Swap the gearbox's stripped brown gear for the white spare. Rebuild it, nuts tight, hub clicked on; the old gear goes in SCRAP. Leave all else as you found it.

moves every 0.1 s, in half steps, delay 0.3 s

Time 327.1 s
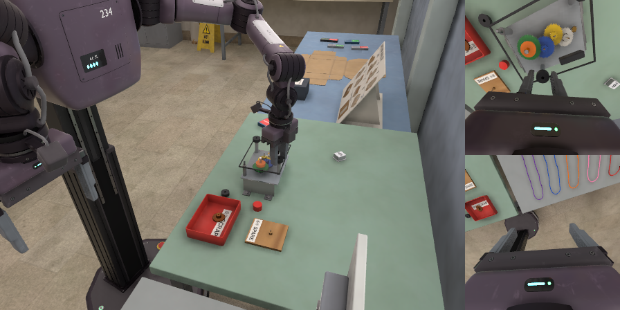C536 R431593339500600500447500415110e359505354 L529655456500600500564500576034e507563523

hold
hold
hold
hold
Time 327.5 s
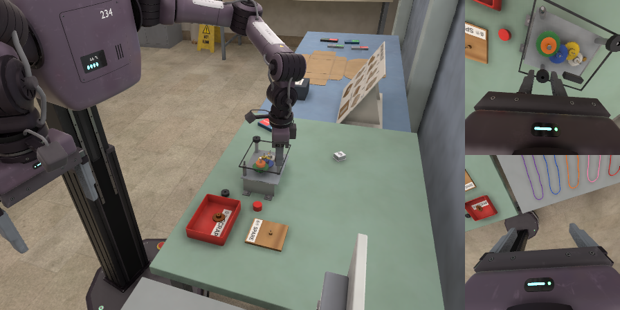C536 R431593339500600500447500415110e359505354 L529655456500600500508500600034e507565523

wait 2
L499498502500548500500
L499498502500596500500
L499498502498614499500e505480494
L499498502498614499500
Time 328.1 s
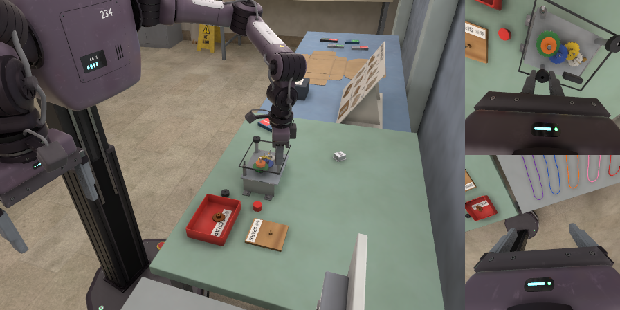C536 R431593339500600500447500415110e359505354 L529655456500600500508500600026e507565523

L497498501500614500500
L497498501500616500500
L497498501500616500500e505480487
L497498501500616500500
